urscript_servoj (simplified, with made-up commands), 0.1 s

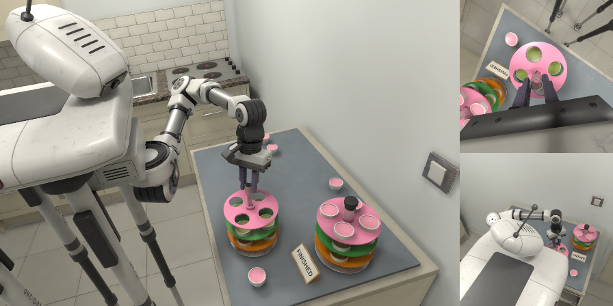R joints -68 109 63 135 48 89 62, 499 -64 248, -14 -13 -98, -71 71 0, 24. Torso joints 687. Base. Camera 363 -662 808, 13 81 -58, 97 -23 -11
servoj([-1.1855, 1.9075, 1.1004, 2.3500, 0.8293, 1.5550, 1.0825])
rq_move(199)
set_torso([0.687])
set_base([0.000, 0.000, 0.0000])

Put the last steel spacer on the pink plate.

servoj([-1.1855, 1.8955, 1.1272, 2.3701, 0.8568, 1.5360, 1.0792])
rq_move(254)
set_base([0.000, 0.000, 0.0001])
